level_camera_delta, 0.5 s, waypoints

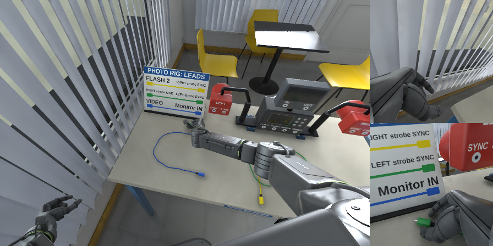R 32 673 555, -51 69 51, 70 0 71, 14, tips 13 21 104, 13 58 105, 5 36 63, -8 34 55, -18 33 50. L -351 556 149, 37 63 68, 93 -18 -34, 15, tips 12 -20 104, 12 -59 105, 6 -37 63, -8 -34 56, -18 -33 50. Base. Head -15 50. Camera 685, 0 77 64, 100 0 0

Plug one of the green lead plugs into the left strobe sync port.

R498500499500497500488t500509500i500492500m500500500r501500500l500500501 L501500500500500500501t500500500i500500500m500500500r500500500l500500500 B500500500 E500499
